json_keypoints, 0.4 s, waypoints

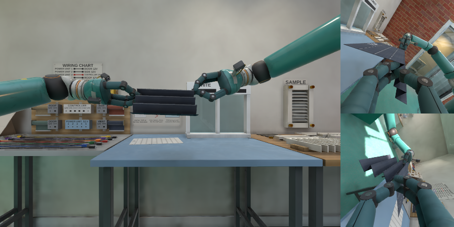R 605 -86 1054, -8 96 -28, 33 29 90, 0, tips 0 -2 142, 12 1 144, -12 1 145. L 592 102 1036, 12 -99 -8, -82 -15 56, 0, tips 0 0 142, 12 -2 145, -12 -2 144. Base. Head 0 0. Camera 186 0 981, 100 0 0, 0 -100 0
{"right": {"points": [615.0, -200.3, 1087.9, 601.9, -88.6, 1044.8, 608.5, -82.7, 1062.8], "thumb": [0.0, -2.0, 141.9], "index": [11.5, 1.3, 143.5], "middle": [-11.5, 1.2, 144.8]}, "left": {"points": [577.7, 221.0, 1046.3, 584.1, 100.9, 1041.9, 600.5, 103.8, 1030.8], "thumb": [0.0, 0.3, 141.9], "index": [11.5, -2.3, 144.8], "middle": [-11.5, -1.7, 144.3]}, "base": [0.0, 0.0, 0.000], "head": [-0.002, 0.001]}

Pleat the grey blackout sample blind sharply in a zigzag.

{"right": {"points": [605.0, -204.5, 1091.7, 600.1, -95.5, 1038.3, 604.8, -84.2, 1074.8], "thumb": [0.0, -20.4, 145.8], "index": [11.5, 18.2, 146.7], "middle": [-11.5, 17.6, 146.6]}, "left": {"points": [577.2, 211.1, 1046.7, 582.4, 90.9, 1043.0, 598.9, 93.6, 1031.9], "thumb": [0.0, -25.2, 123.4], "index": [11.5, 20.9, 131.7], "middle": [-11.5, 19.6, 132.0]}, "base": [0.1, 0.0, 0.000]}
